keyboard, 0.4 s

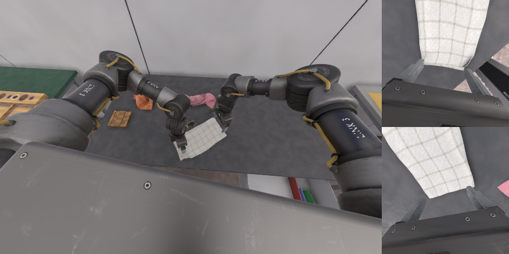R 171 651 401, 0 100 0, -36 0 93, 100. L -58 651 273, 0 100 0, 36 0 -93, 100. Base. Head 12 60. Camera 1523, 0 87 50, 100 0 0

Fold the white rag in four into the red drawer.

R> a11 s18 e15 x10 L> d8 w22 e15 x10
